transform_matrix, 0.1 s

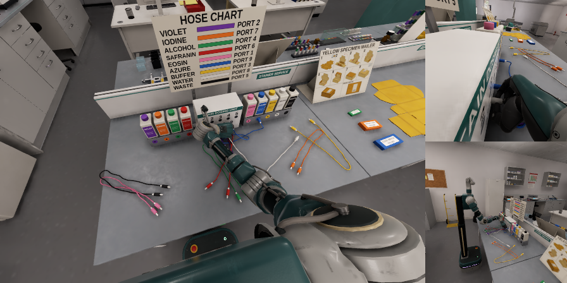R 615 -220 850, 51 -16 -84, -15 -98 10, 0, tips 14 36 106, 18 58 108, 6 44 66, -10 43 58, -22 41 52. Base. Head -15 56. Camera 121 -21 1513, 54 -14 -83, -26 -97 0
matrix: 0.847 -0.150 0.511 0.615 -0.076 -0.984 -0.163 -0.220 0.527 0.099 -0.844 0.850; gripper: 0.000; thumb: 0.014 0.036 0.106; index: 0.018 0.058 0.108; middle: 0.006 0.044 0.066; ring: -0.010 0.043 0.058; little: -0.022 0.041 0.052
base: 0.000 0.000 0.000
head: -0.262 0.978

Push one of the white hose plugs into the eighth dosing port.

matrix: 0.845 -0.151 0.513 0.616 -0.077 -0.984 -0.163 -0.220 0.529 0.099 -0.843 0.851; gripper: 0.011; thumb: 0.018 0.027 0.107; index: 0.017 0.067 0.107; middle: 0.006 0.043 0.073; ring: -0.010 0.040 0.065; little: -0.021 0.040 0.056
